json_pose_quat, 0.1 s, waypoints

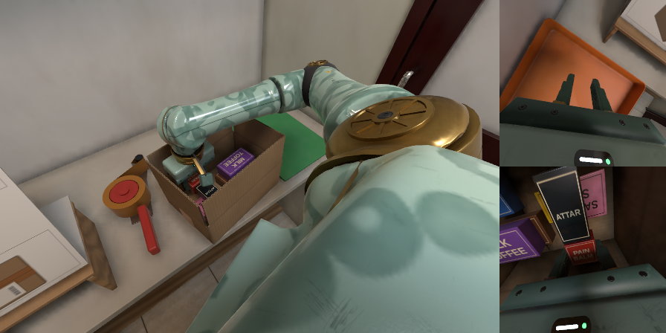R 421 -276 73, 17 -4 -99, 18 98 -1, 45. L 390 459 184, 43 -1 -90, 0 -100 1, 32. Base. Head -57 50. Camera 108 -65 548, 34 -54 -77, -84 -54 0
{"right": {"position": [0.421, -0.276, 0.073], "rotation": [0.085, 0.087, 0.992, -0.013], "gripper": 0.045}, "left": {"position": [0.390, 0.459, 0.184], "rotation": [0.003, 0.976, 0.000, 0.218], "gripper": 0.032}, "base": [0.000, 0.000, 0.000], "head": [-1.001, 0.879]}

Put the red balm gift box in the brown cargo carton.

{"right": {"position": [0.420, -0.276, 0.045], "rotation": [0.087, 0.087, 0.992, -0.013], "gripper": 0.039}, "left": {"rotation": [0.003, 0.976, -0.001, 0.220]}, "base": [0.000, 0.001, 0.000], "head": [-0.984, 0.879]}
